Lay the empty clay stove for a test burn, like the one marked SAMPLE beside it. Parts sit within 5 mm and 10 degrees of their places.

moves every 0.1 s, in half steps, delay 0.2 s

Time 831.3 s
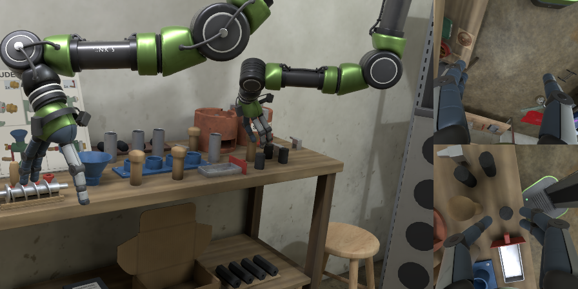C515 R543592608536592516550496413046t500468645i512531647m488531646e617527574 L436581453500600500584500445126t500575645i512426647m488426647e505507474

hold
R503498500500500500500
hold
R503500500
R503510500
R503520500
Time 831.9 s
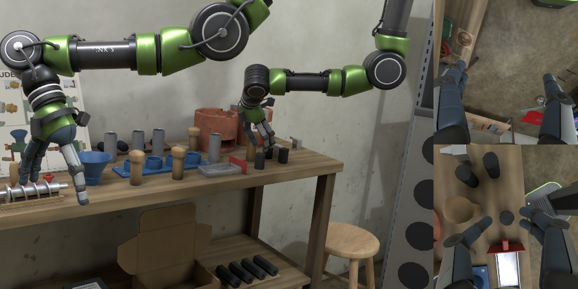C515 R545594608536591520554497416046t500468645i512531647m488531646e619527574 L435581453500600500584500445126t500575645i512426647m488426647e505507474

R503532500
R502540501t500504500i500495500m500496500
R502538501t500512500i500488500m500488500
R503528503t500512500i500488500
R503514500t500502500i500499500m500499500
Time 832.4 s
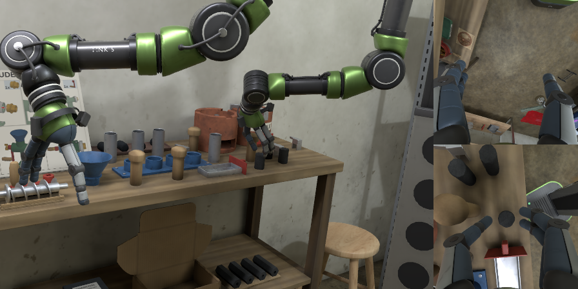C515 R545600608536591520554496416045t500469645i512530647m488531646e618527574 L435581453500600500584500445126t500575645i512426647m488426647e505507474

Rt500505498i500496498m500497499
Rt500510496i500492497m500493498
Rt500516494i500486496m500487496
hold
Rt500513496m500489497
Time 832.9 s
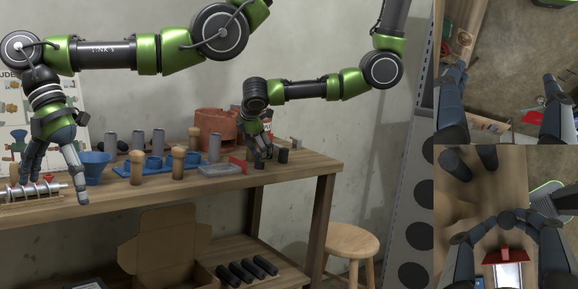C515 R545603608536591520554497416026t500479644i512521646m488522646e617527574 L435581453500600500584500445126t500575645i512426647m488426647e505507474

Rt500512496
hold
hold
R502500501
hold
hold
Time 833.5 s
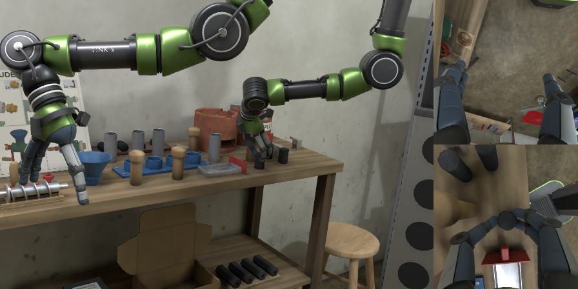C515 R545603608536591520554497416023t500480644i512520646m488521646e617527574 L435581453500600500584500445126t500575645i512426647m488426647e505507474

R502500501
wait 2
R503490500
R503476500
R497452497
R487430497497500500500
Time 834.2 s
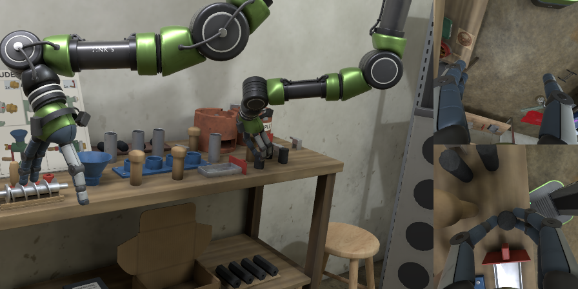C515 R544603608536591519554497416023t500480644i512520646m488521646e617527574 L435581453500600500584500445126t500575645i512426647m488426647e505507474

R464408505496504499500
R445396524494512498500
R434394554495522496500
R433400583495528496500
R436414606500532497500
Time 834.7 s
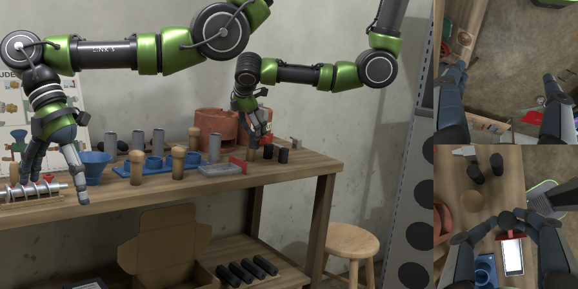C515 R537585610537592516551494414023t500480644i512520646m488521646e613527575 L436581453500600500584500445126t500575645i512426647m488426647e505507474

R440426620501534498500
R448438630504536498500
R454448635504536501500
R462468634504534501500
R469488627504532501500
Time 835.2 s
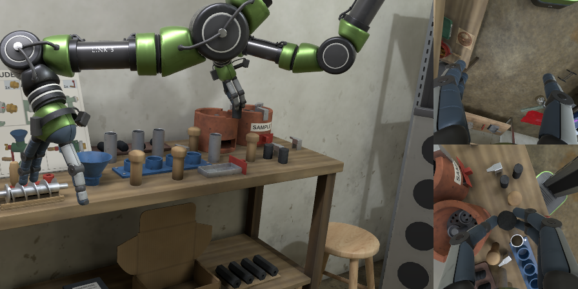C515 R522567638542591504524493403023t500480644i512520646m488521646e585518588 L435581453500600500584500445126t500575645i512426647m488426647e505507474

R480504605503526503500
R487512579503518503500
R495514551502512504500
R501510530
R504504514
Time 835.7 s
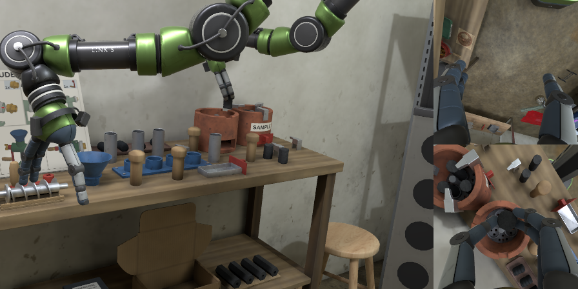C515 R517567659541591498506495400023t500480644i512520646m488521646e573508600 L435581453500600500584500445126t500575645i512426647m488426647e505507474

R502500504502502501500
hold
hold
hold
R504508501
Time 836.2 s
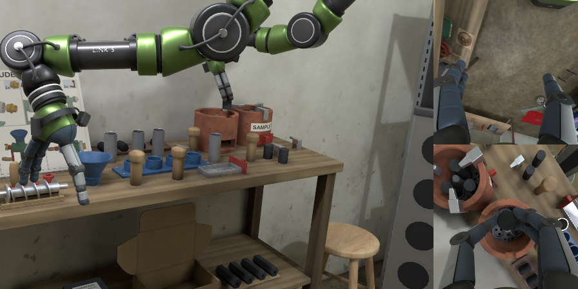C515 R517568662540591497504496400023t500480644i512520646m488521646e571506603 L436581453500600500584500445126t500575645i512426647m488426647e505507474

R504522501500498503500
R504542501
R504558501
R503566500502500501500
R503566500
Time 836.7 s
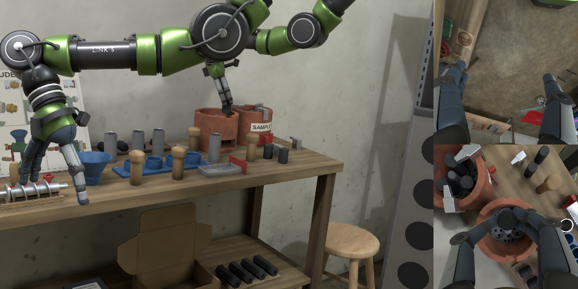C515 R517574662540592498504496400023t500480644i512520646m488521646e570506603 L436581453500600500584500445126t500575645i512426647m488426647e505507474

R503556500
R503542500
R504528501
R503516500
hold
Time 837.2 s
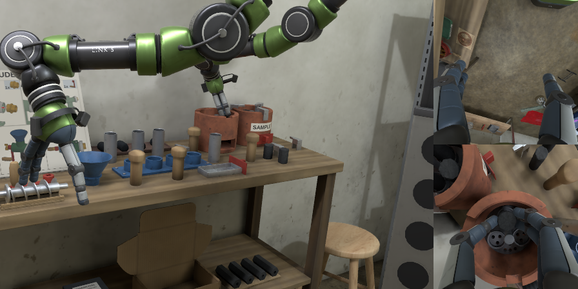C515 R517586662540592498504496400023t500480644i512520646m488521646e567502605 L435581453500600500584500445126t500575645i512426647m488426647e505507474

R504502498
hold
hold
R503498500
Rt500511497m500489496
hold
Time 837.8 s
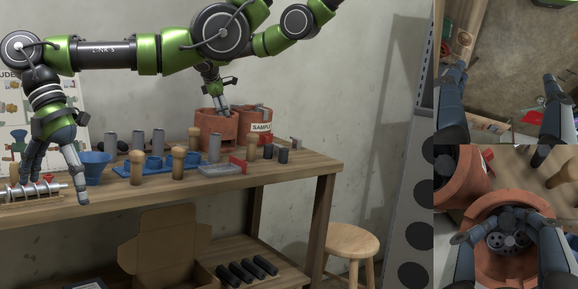C515 R517587662539592498504496400023t500480644i512520646m488520646e565501606 L436581453500600500584500445126t500575645i512426647m488426647e505507474

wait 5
Ri500490497m500490497
Rt500506499i500495499m500495499
R506500500t500499500i500501500m500501500
Rt500498500i500502500m500502500
R506502500t500497500i500503500m500503500
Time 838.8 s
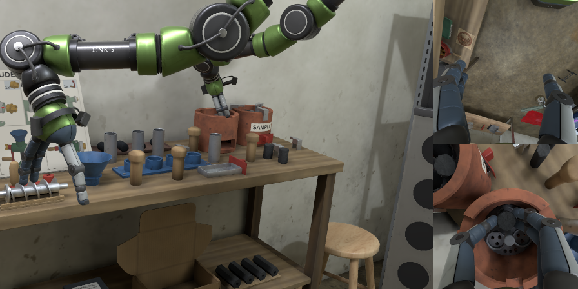C515 R517587662539592498504496400024t500479645i512520646m488520646e565501606 L435581453500600500584500445126t500575645i512426647m488426647e505507474

hold
hold
Rt500499500i500502500
R503496500t500499500i500502500m500501500
R504494498t500498500
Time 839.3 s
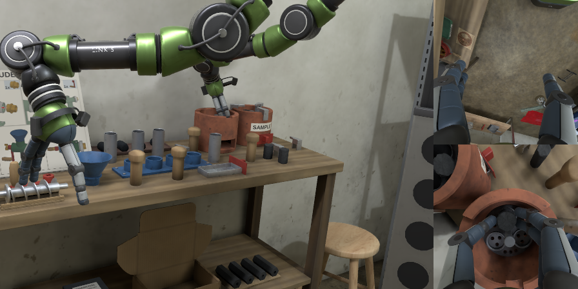C515 R517587662539592498504496400031t500475645i512523646m488523646e566501606 L435581453500600500584500445126t500575645i512426647m488426647e505507474

R504490498m500502500
R504480498i500501500
R504468501t500498500i500502500m500502500
R508450499499508502500t500494500i500506500m500506500
R514434499499518507500
R528436492497538516500
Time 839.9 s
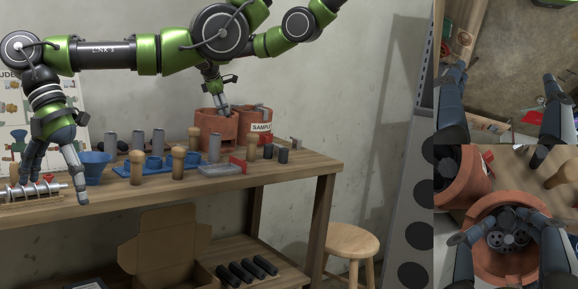C515 R517585662539592498504496400035t500474645i512525646m488525646e567503605 L435581453500600500584500445126t500575645i512426647m488426647e505507474

R540450487496564526500
R553470485494584532500
R557484483493592536500
R558496482493594536500
R559504477491594535500
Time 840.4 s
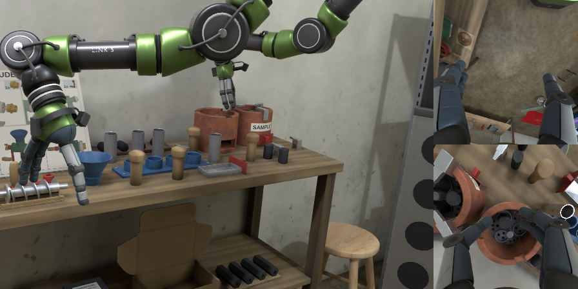C515 R522573659523596486471493405046t500468645i512530647m488531646e577510603 L435581453500600500584500445126t500575645i512426647m488426647e505507474

R559510475490594533500
R559516472488594532500
R560520470488594529500
R559524469486594528500
R557528468485596527500
